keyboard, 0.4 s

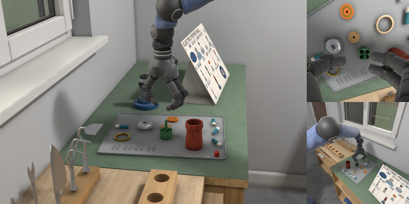R 19 535 1287, -1 100 0, 79 1 -61, 47, tips 0 -35 158, 15 34 160, -15 34 160. Base. Camera 647, -1 37 93, 100 3 0

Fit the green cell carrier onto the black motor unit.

> d7 f23 s25 i1 q5 x1
